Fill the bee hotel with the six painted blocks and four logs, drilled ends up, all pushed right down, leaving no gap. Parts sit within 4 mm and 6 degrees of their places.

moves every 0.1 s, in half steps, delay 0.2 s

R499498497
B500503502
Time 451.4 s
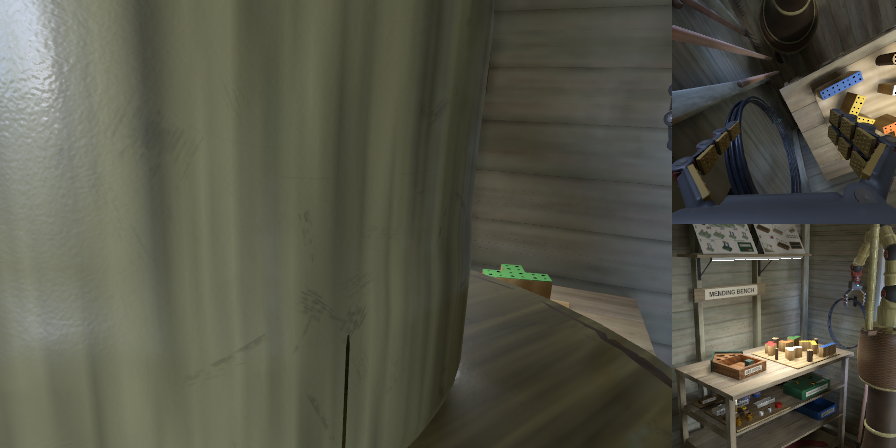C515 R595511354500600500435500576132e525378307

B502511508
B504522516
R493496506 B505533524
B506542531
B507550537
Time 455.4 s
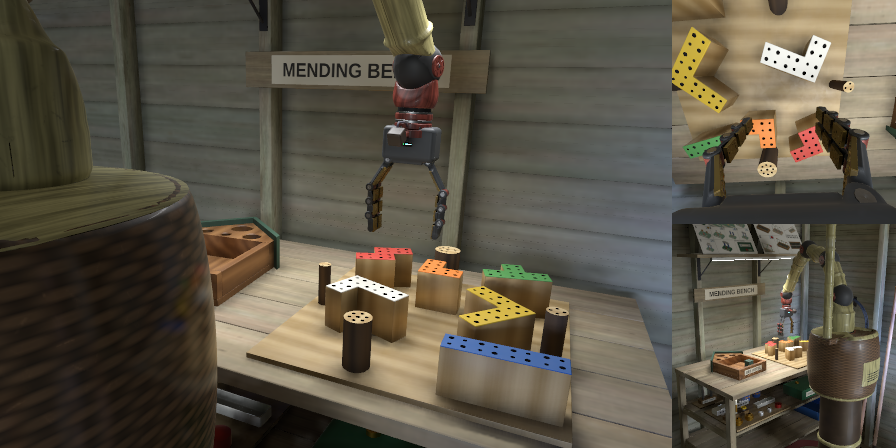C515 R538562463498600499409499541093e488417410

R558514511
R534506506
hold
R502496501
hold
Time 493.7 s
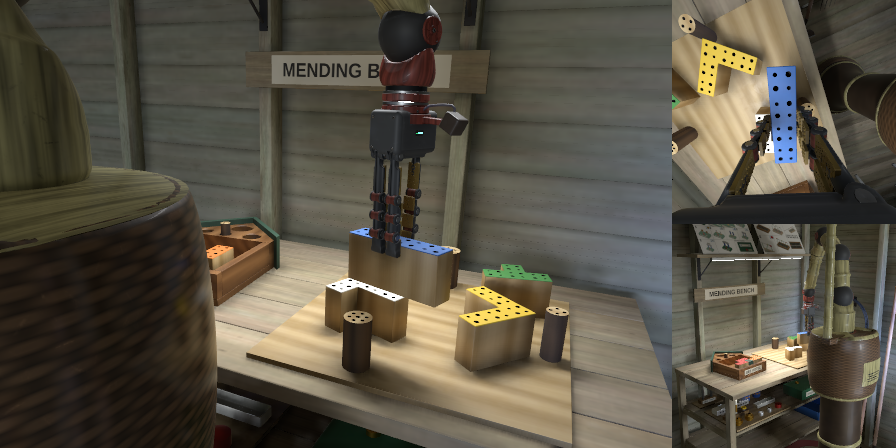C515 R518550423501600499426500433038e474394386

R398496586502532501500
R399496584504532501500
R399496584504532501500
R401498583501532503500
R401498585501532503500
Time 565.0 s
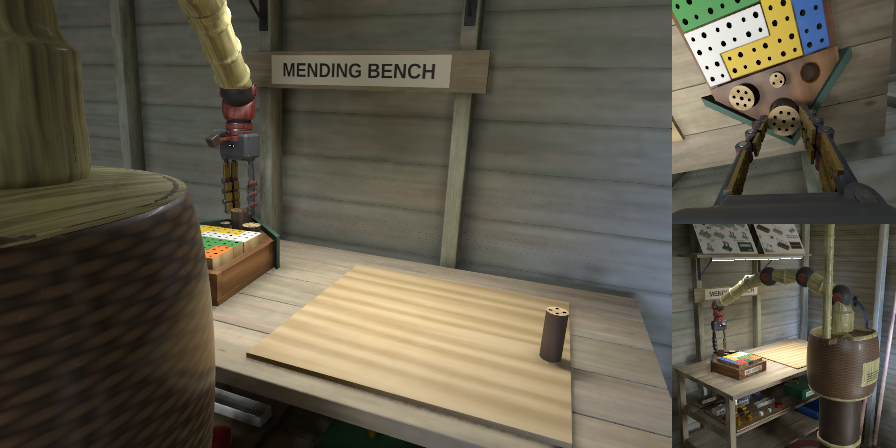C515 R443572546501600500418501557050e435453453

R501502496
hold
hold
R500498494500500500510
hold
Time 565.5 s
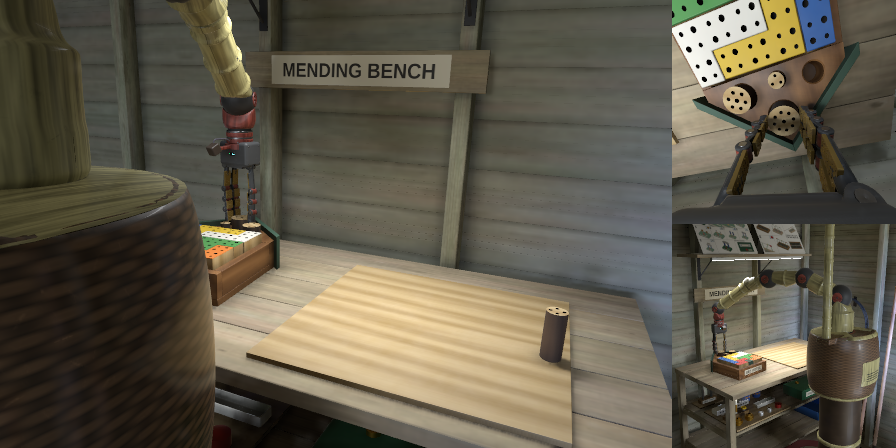C515 R443574546501600500418501557050e435454453

hold
hold
hold
hold
hold
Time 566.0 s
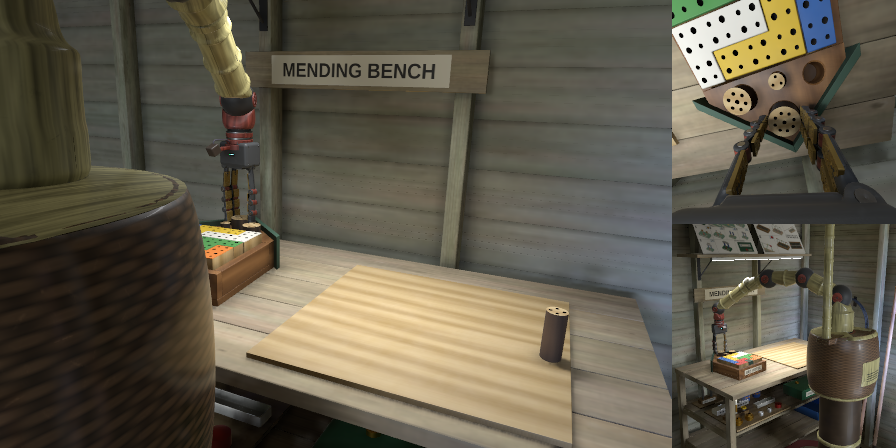C515 R443575546501600500418501557059e435454453

hold
R501488498
R501474498
R505456493500500500486
R514440484
R533444468
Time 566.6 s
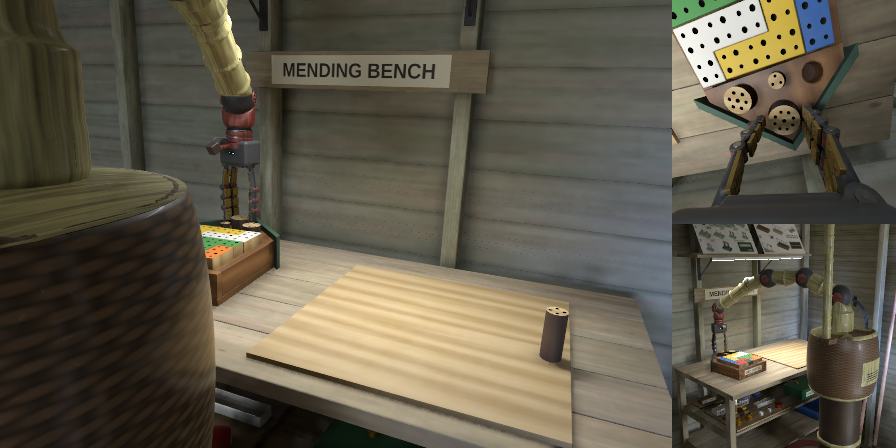C515 R443572546501600500418501557060e435451452

R555464448
R575484430
R589492420
R593496415
R595498411
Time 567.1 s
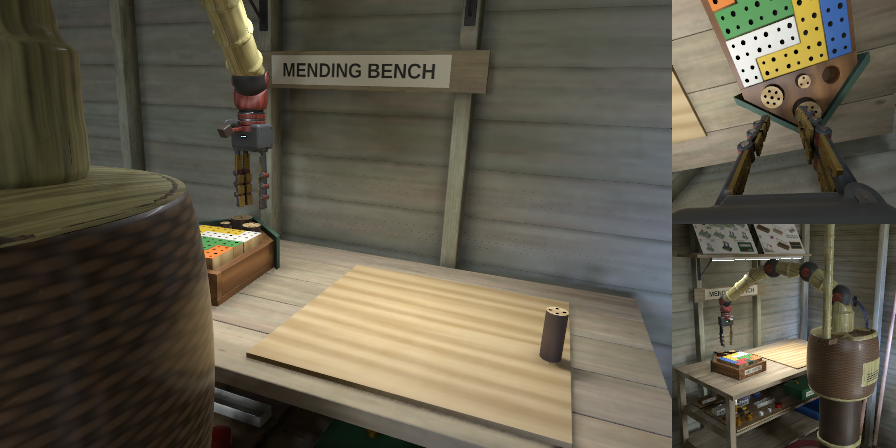C515 R456563534501600500418500557046e444435444

R595496411
R594494413
R594496413
R594498413
R594496413500500500500
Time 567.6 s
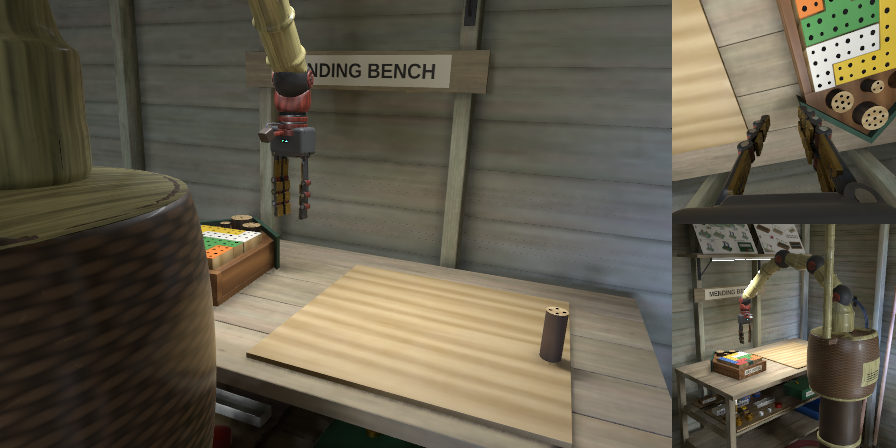C515 R482563511501600501418500557046e458424434

R594496413
R595496416
R594498413
R596496414
R594496413
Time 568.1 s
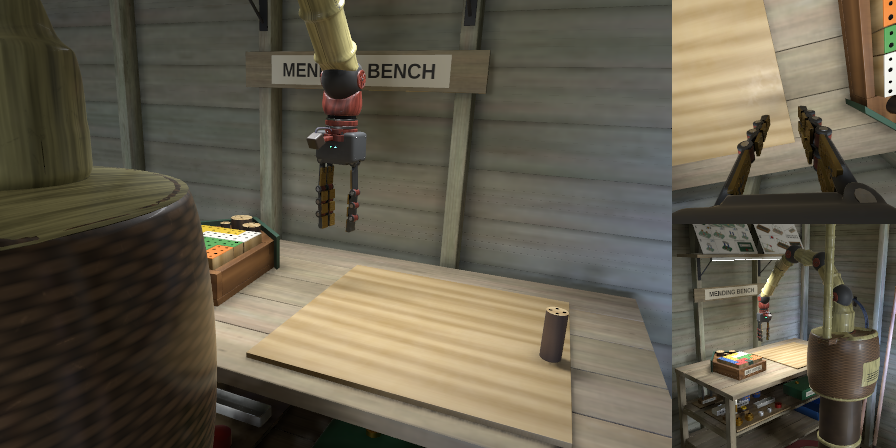C515 R508563489500600501418500557046e473419422

R593496415
R593498415
R593498415
R593498415500500500500
R593498415
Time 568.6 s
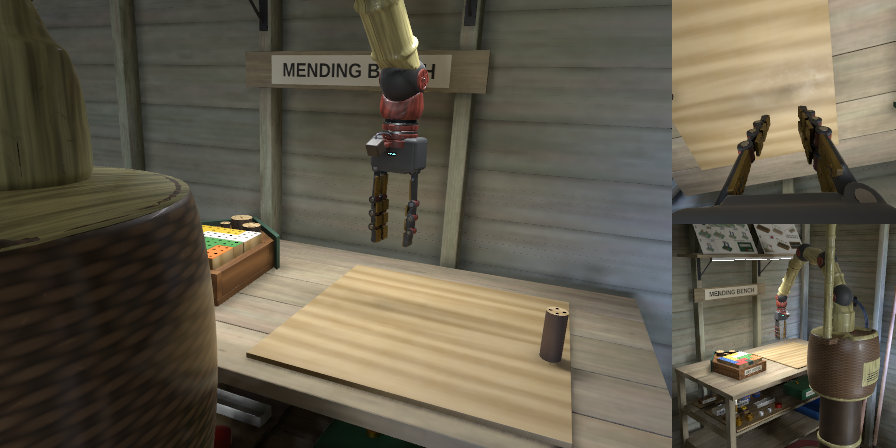C515 R534563466500600501418500557046e487417410

R593496415
R591496414
R591496416
R591498416
R591502416
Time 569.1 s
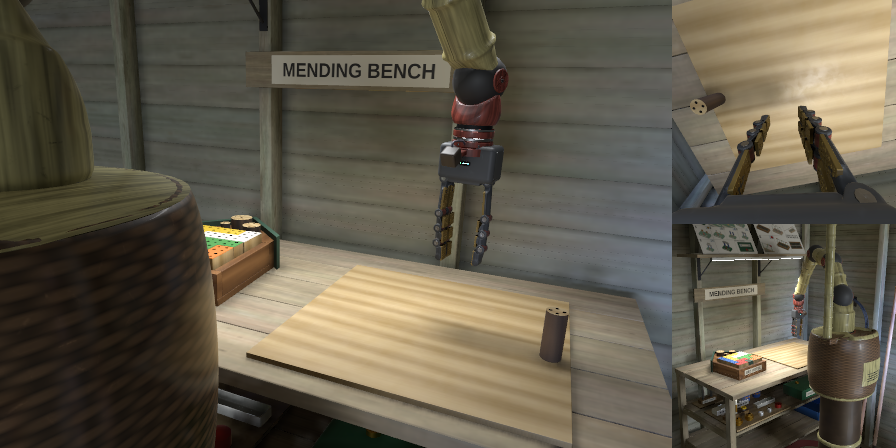C515 R560563444499600501418499557046e502420397

R584506422
R572508433
R552506451
R531504469
R516500485
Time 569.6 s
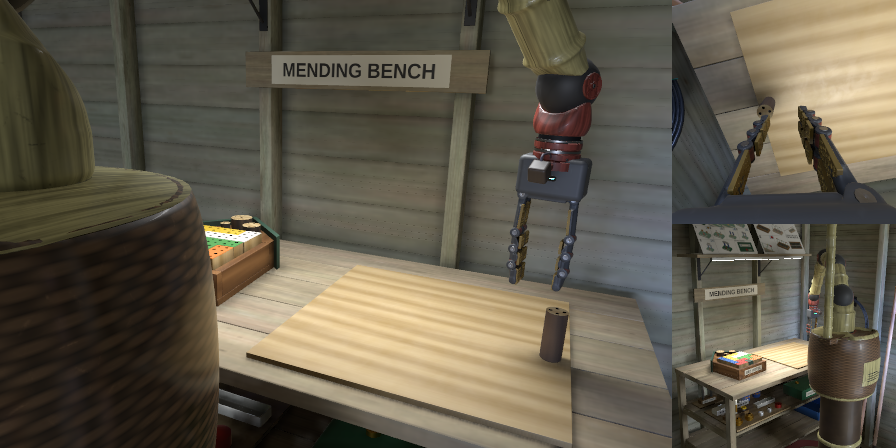C515 R583565424499600501418499557046e513427387

R503498492
hold
hold
R498496499
hold
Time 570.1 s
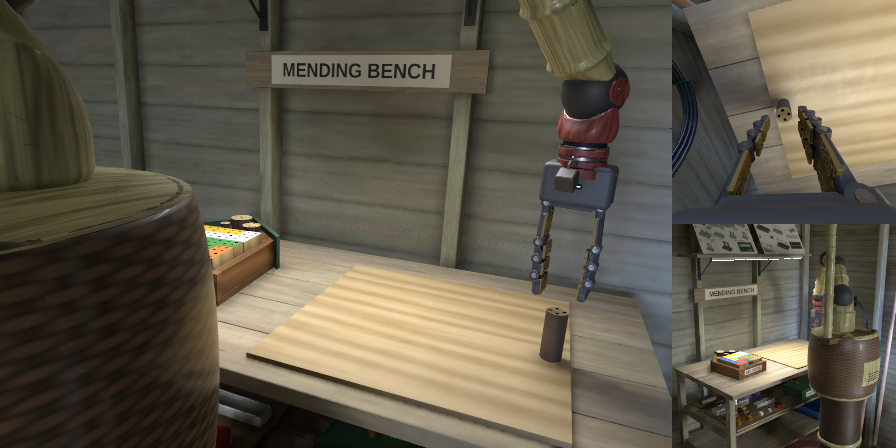C515 R586566420500600501418500557046e514428386

hold
R495496502
hold
hold
hold
R497506501
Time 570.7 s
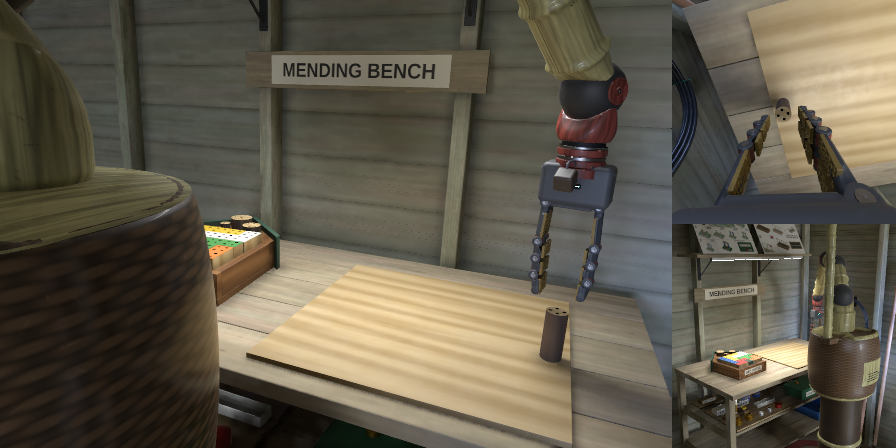C515 R586566421500600501418500557046e514428386

R497518501
R497528501
R500532500
R496528499
R494520498
R496506499
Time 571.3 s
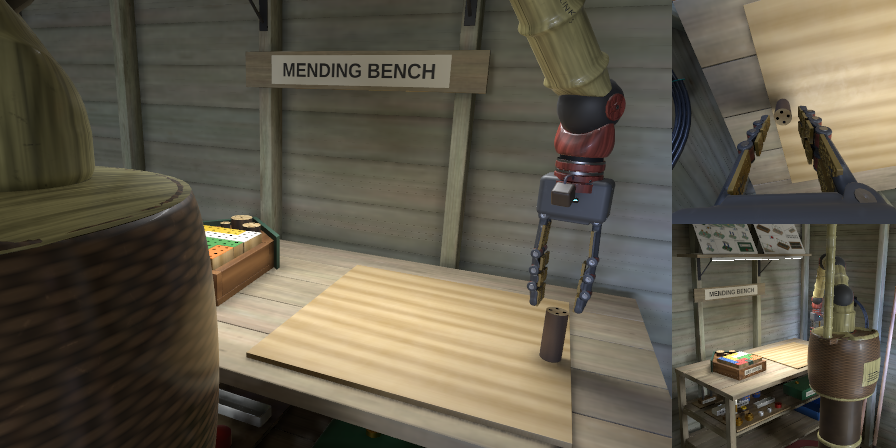C515 R587574421500600501418500557046e516433387

R496500499
hold
R498496499500500500476
hold
hold
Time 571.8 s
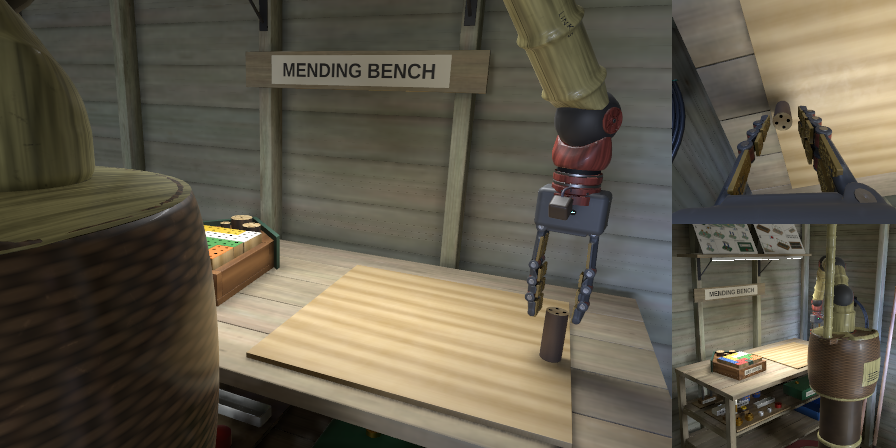C515 R586576421500600501418500557046e517434388

hold
hold
hold
R496496499
hold
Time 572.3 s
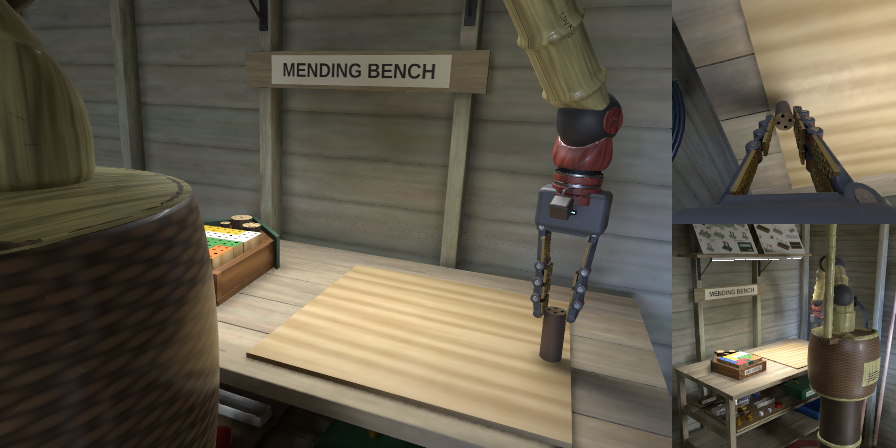C515 R586576421500600501418500557030e517434388

hold
R496496499501500498490
hold
hold
hold
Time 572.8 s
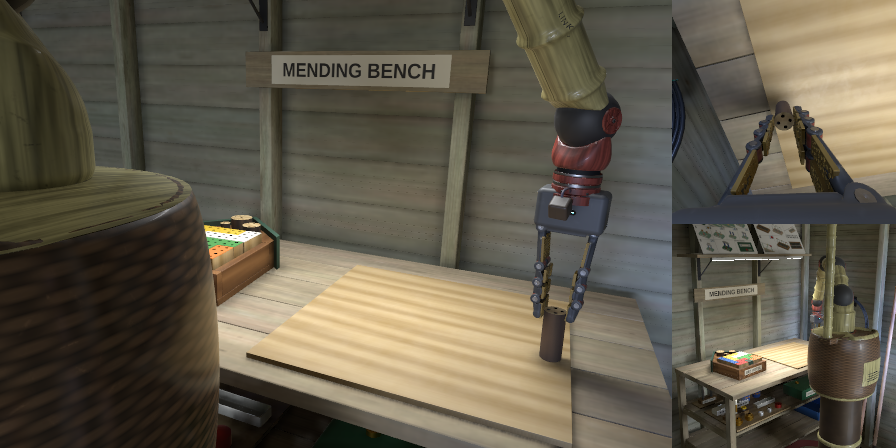C515 R586576421501600501418500557030e517434388

hold
hold
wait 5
R497482497
R497462497
R498430499
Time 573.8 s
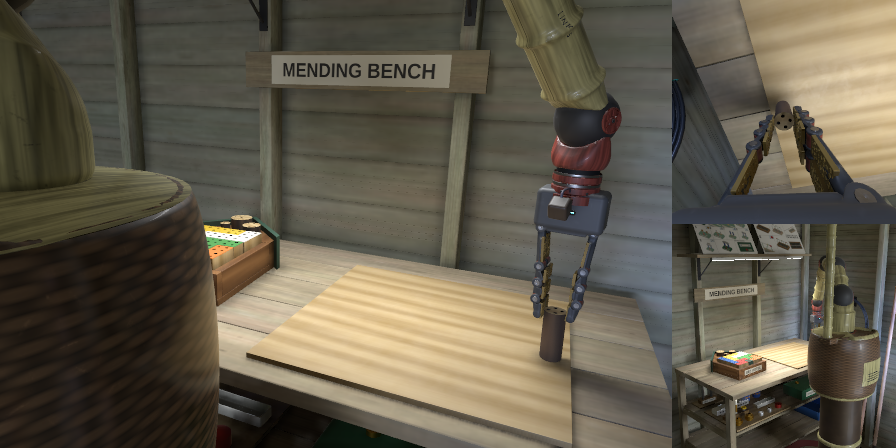C515 R586575421501600501418500557030e516433387

R496404499
R495390502
R486396508
R466424524499500502500
R442456541
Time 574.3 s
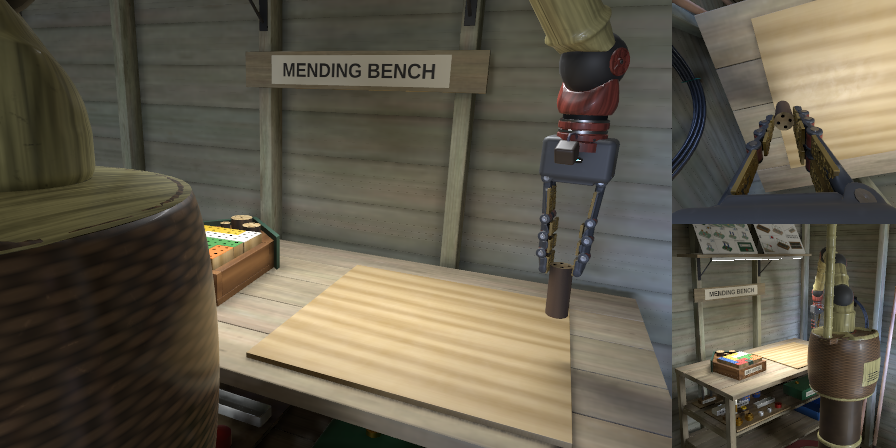C515 R585552422501600501418500557030e509418385

R418482559499500502500
R402492570
R392496573
R392496573
R394496574501500503500
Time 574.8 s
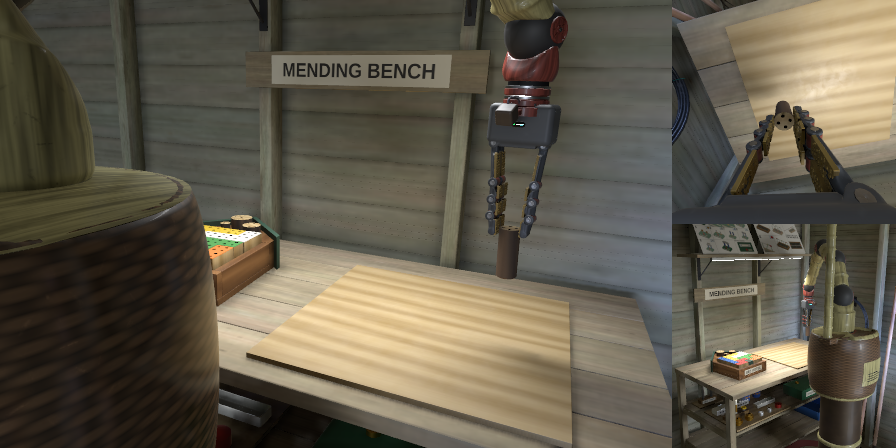C515 R563547438501600501418500557030e497409392

R394498574
R394498574
R393496576
R393496576503500503500
R393496576
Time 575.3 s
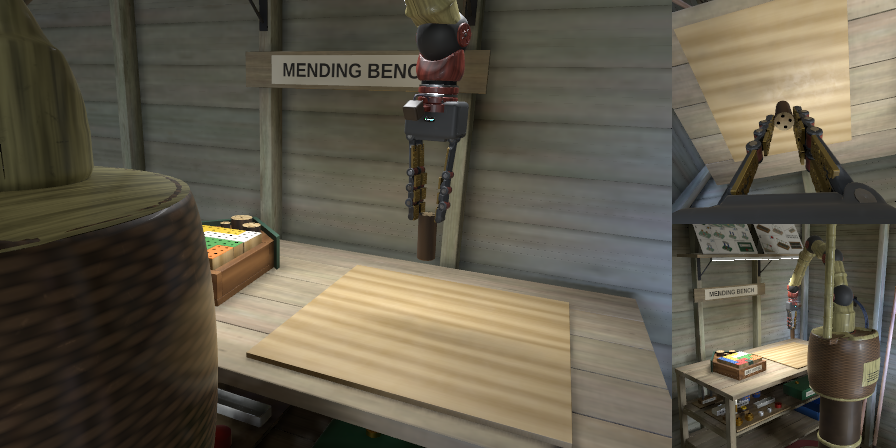C515 R535547458500600501418500557030e482405402

R394498574
R395498572
R394498574
R394498574501500503500
R394498574
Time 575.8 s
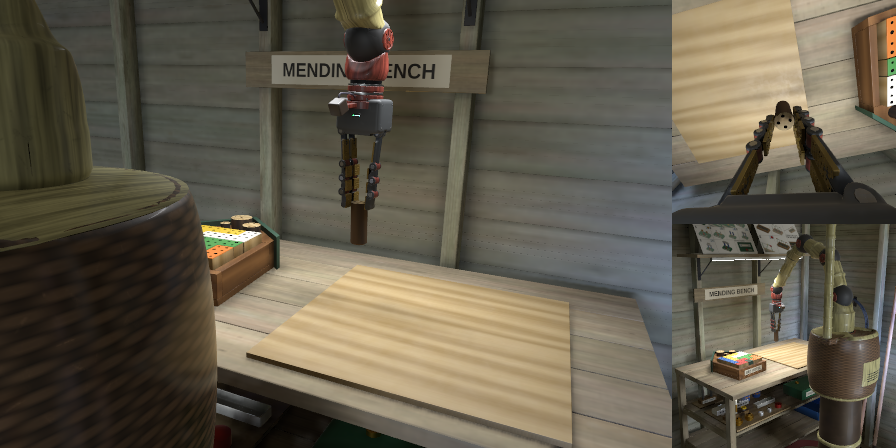C515 R506547478499600501418499557030e468404412

R396498575
R398496575
R398498573
R398496573
R396498573501500503500
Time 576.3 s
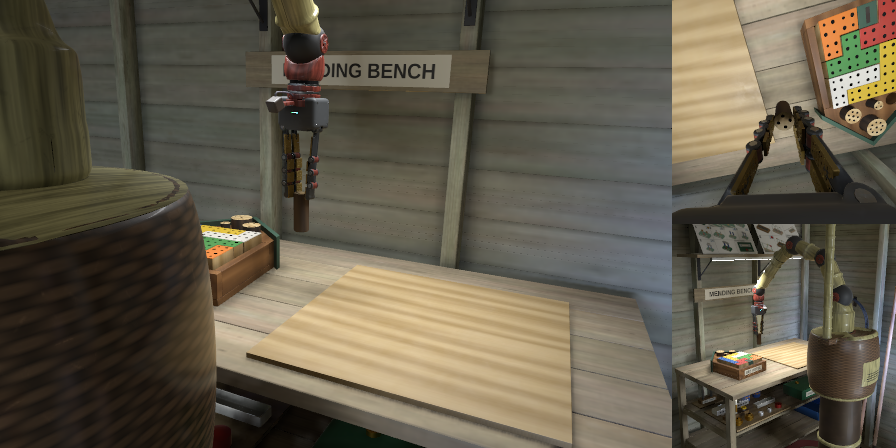C515 R478547499499600501418498557030e454408423

R398496573
R398498573
R398498573503500503500
R398496573
R398496573
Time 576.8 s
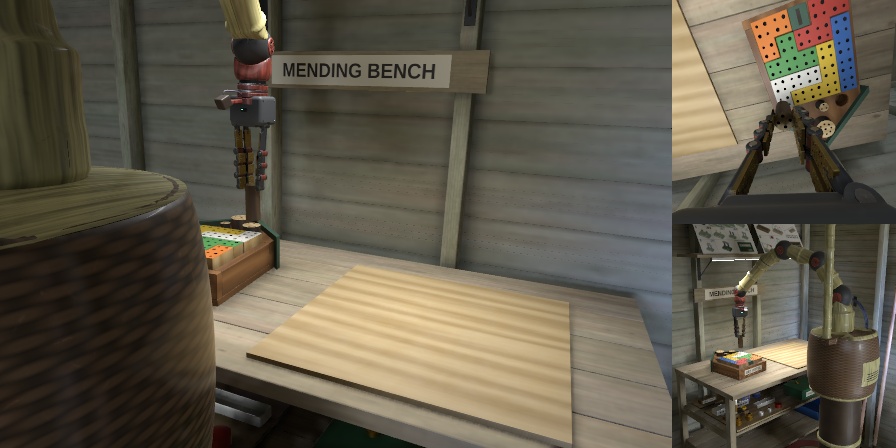C515 R449548519498600501418498557030e440416434

R401498572
R414502560
R431504547
R458510527
R484514509
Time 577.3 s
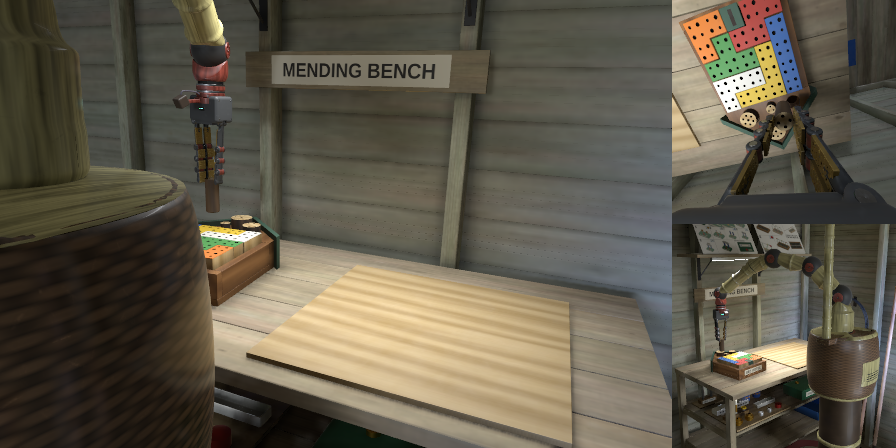C515 R424549537497600501418497557030e427427443

R498510499
hold
hold
hold
hold
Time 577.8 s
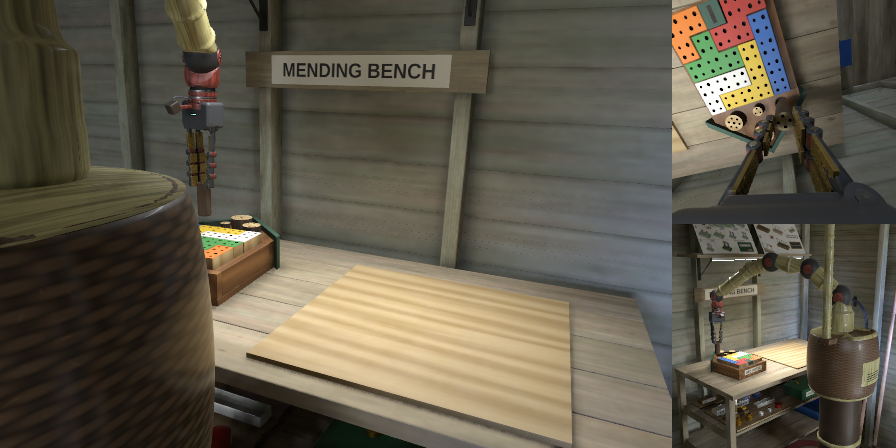C515 R422552538497600502418496557030e426430444

hold
R503494497
R506494496
hold
hold
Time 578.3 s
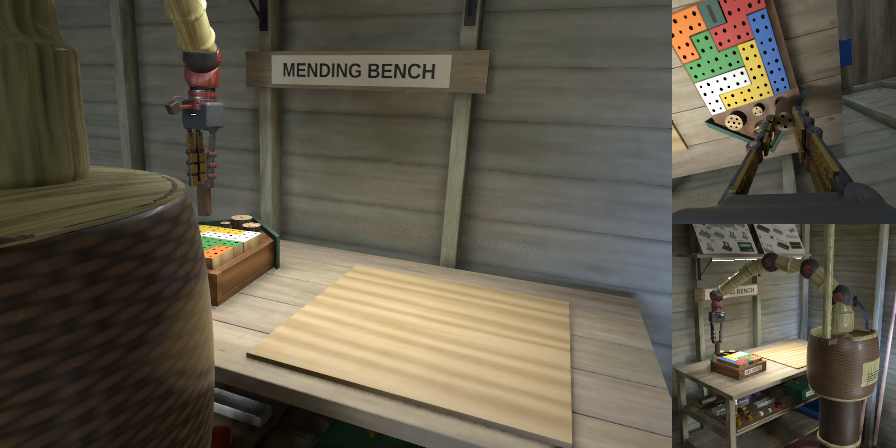C515 R422551538497600502418496557030e426430444

R501496496
hold
R501498496
R501506496
R501516496
R501528498
R501534498
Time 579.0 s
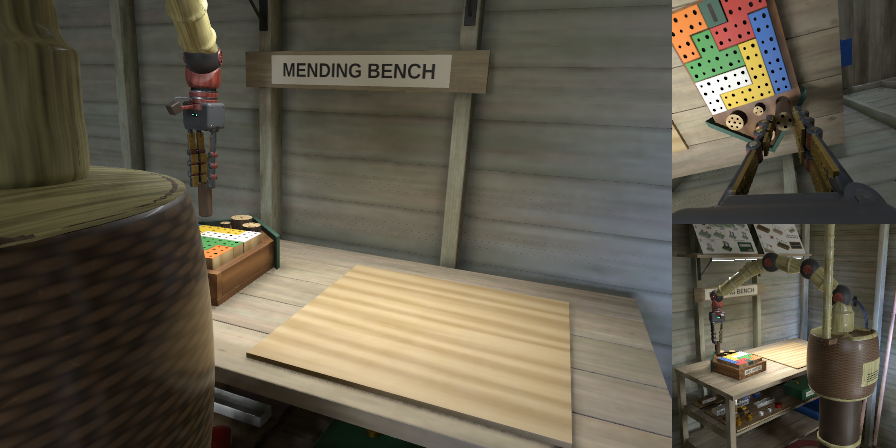C515 R422553538497600502418496557030e426431445

R501530496
R501522496
R501516496
R500522494
R501530496
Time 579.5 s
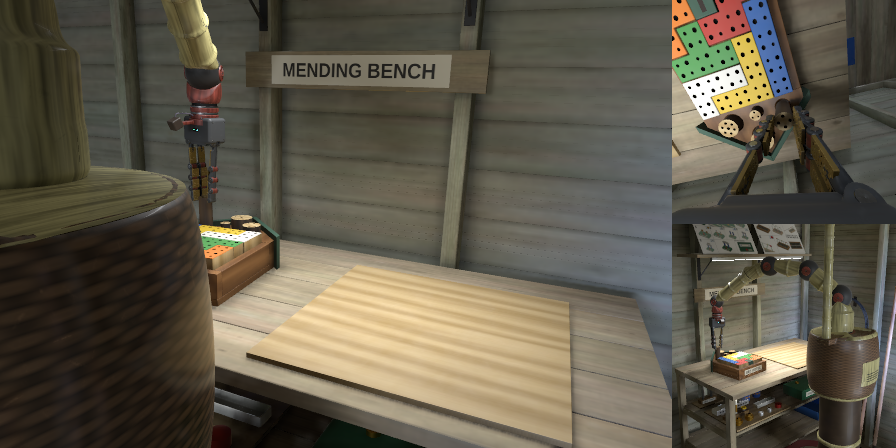C515 R422561539497600502418496557030e426437447

R501538496
R501540496
R501536496
R501524496
R500512496
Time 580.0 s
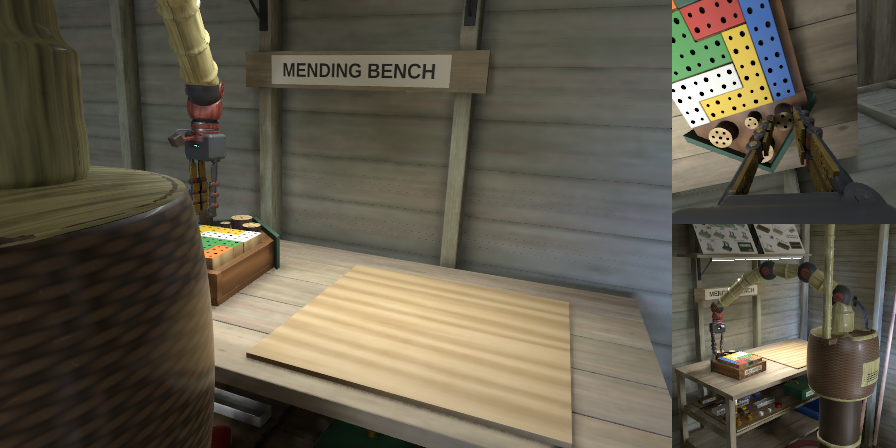C515 R422572538497600502418496557030e426444449

R500502496
hold
hold
R501498496499500502510
hold
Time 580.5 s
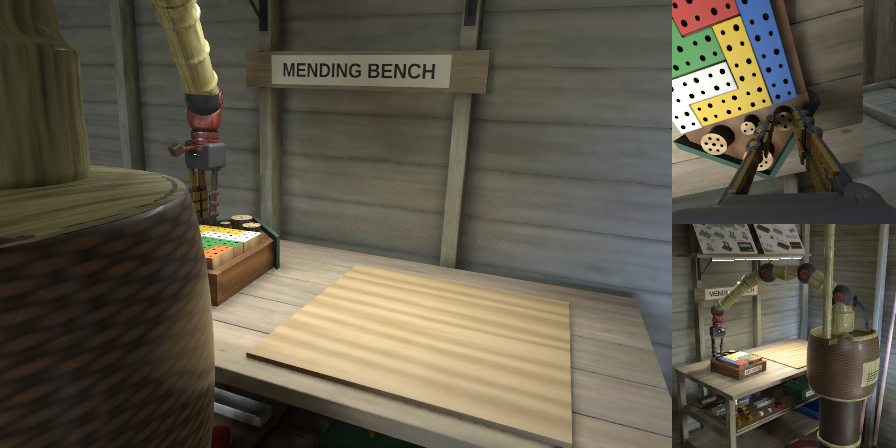C515 R422574538497600503418496557030e426445449

hold
hold
hold
hold
hold
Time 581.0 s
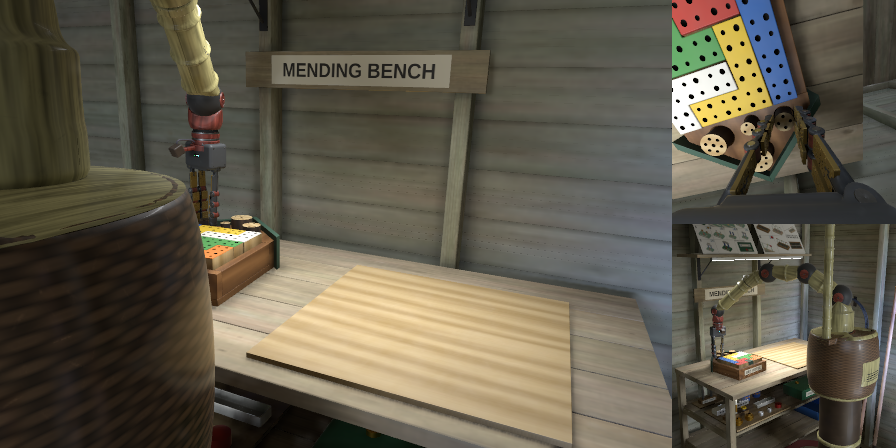C515 R422575538496600502418496557040e426445450

R501486496
R501472498
R501446498
R500420496500500500540
R500402483500500500540
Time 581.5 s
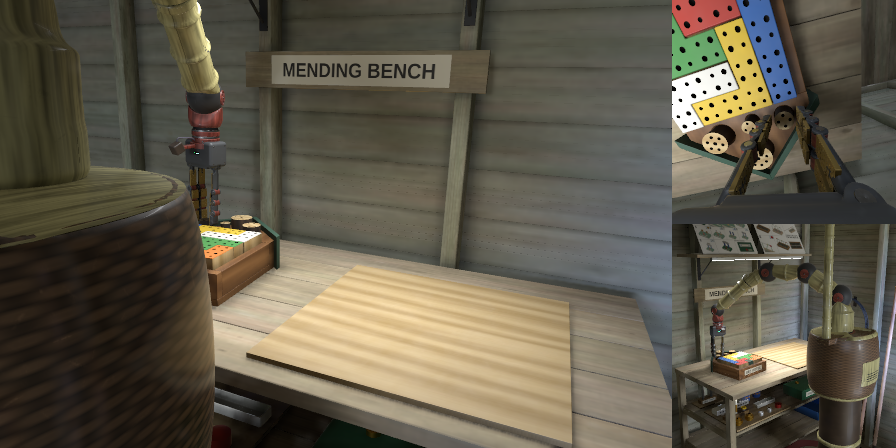C515 R422571539496600502418496557040e426441448

R502398465500500500540
R504410437500500500540
R502426413498500499540
R502444409497500501540
R501456422497500501538
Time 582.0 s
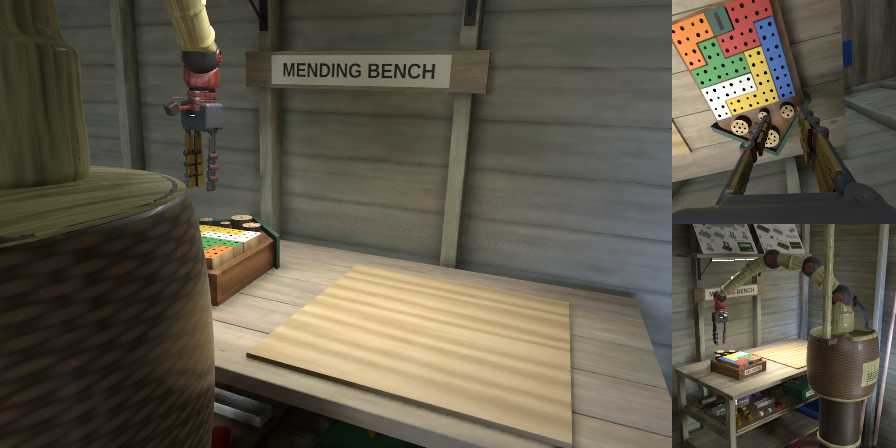C515 R423548529496600503418495557048e426418436

R502472443
R500482464
R501490481
hold
hold
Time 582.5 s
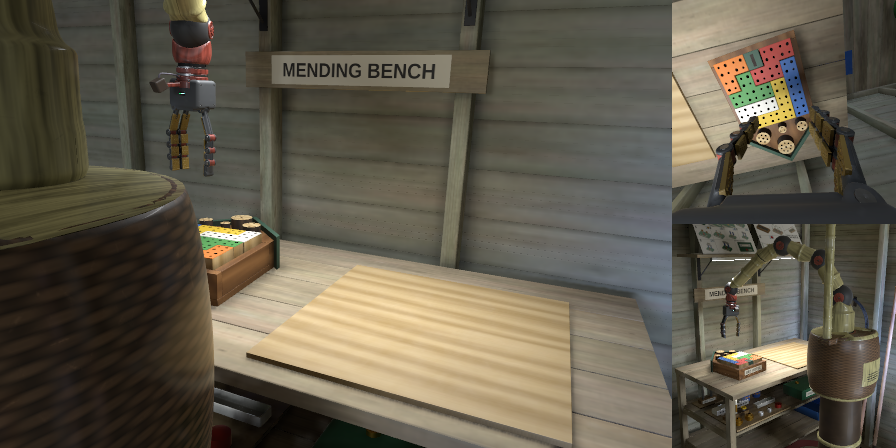C515 R423540514496600503418495557090e427407427

hold
hold
R501496496
hold
hold
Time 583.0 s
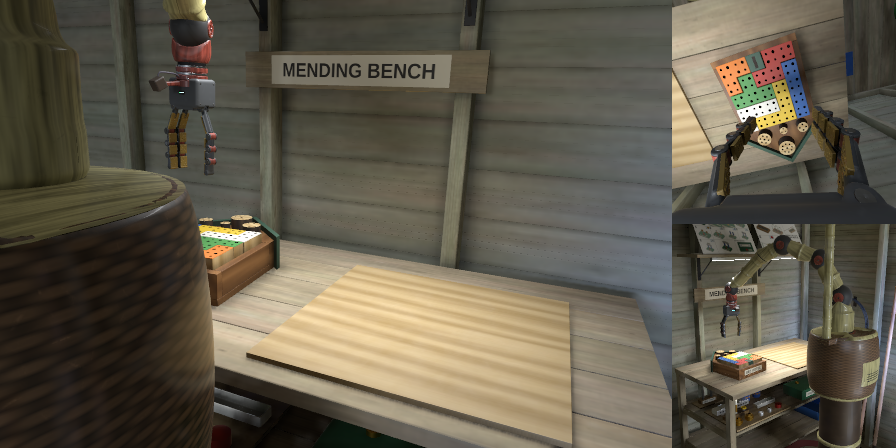C515 R423540513496600502418496557090e427407427

hold
hold
hold
hold
hold
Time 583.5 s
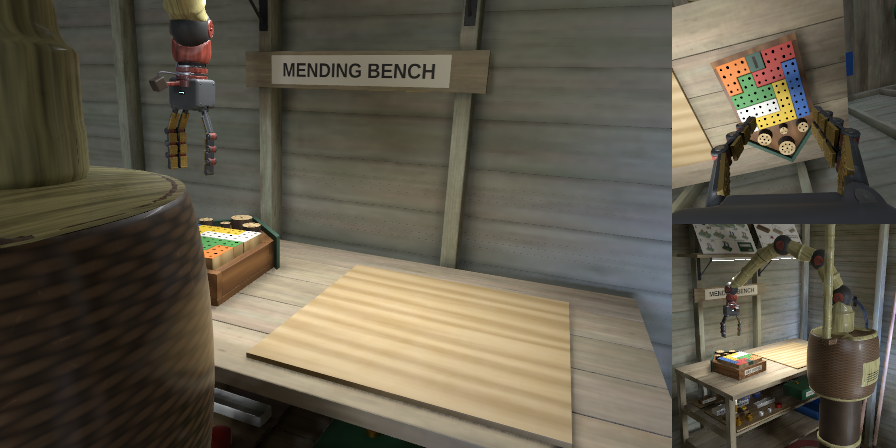C515 R423540513496600502418496557090e427407428

done
